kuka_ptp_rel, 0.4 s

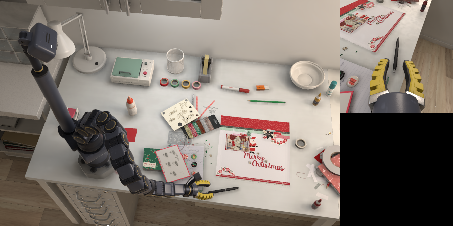R joints 58 22 28 28 105 14 -17, 276 -390 46, 79 -36 -50, -41 -91 1, 33. Camera -135 -776 1501, 29 45 -85, 81 -59 -3

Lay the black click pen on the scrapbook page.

PTP_REL {A1 -3.90, A2 1.68, A3 -1.11, A4 -1.53, A5 1.01, A6 1.46, A7 4.75}
GRIP(30.8)
